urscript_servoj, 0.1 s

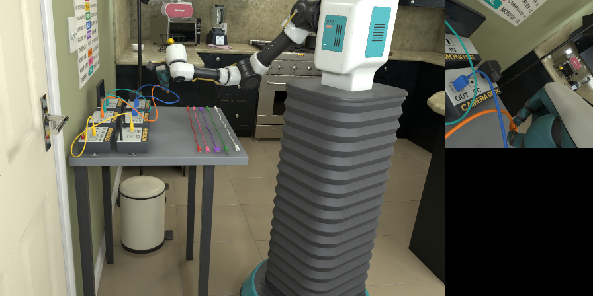R joints 12 40 86 -16 -103 73, 356 -624 983, -23 -28 -93, 0 -96 29, 1, tips 15 35 124, 16 57 126, 7 45 63, -10 43 56, -21 42 51. Torso joints 415. Base. Camera 1122 890 1338, -55 -76 -34, -82 56 6
servoj([0.2147, 0.7042, 1.4950, -0.2875, -1.7970, 1.2763])
rq_move(252)
set_thumb([0.015, 0.035, 0.124])
set_index([0.016, 0.057, 0.126])
set_middle([0.007, 0.045, 0.063])
set_ring([-0.010, 0.043, 0.056])
set_little([-0.021, 0.042, 0.051])
set_torso([0.415])
set_base([0.000, 0.000, 0.0000])

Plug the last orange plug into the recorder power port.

servoj([0.3014, 0.6333, 1.4586, -0.3564, -1.8064, 1.4011])
rq_move(254)
set_thumb([0.016, 0.045, 0.121])
set_index([0.017, 0.046, 0.123])
set_base([0.000, 0.000, -0.0001])
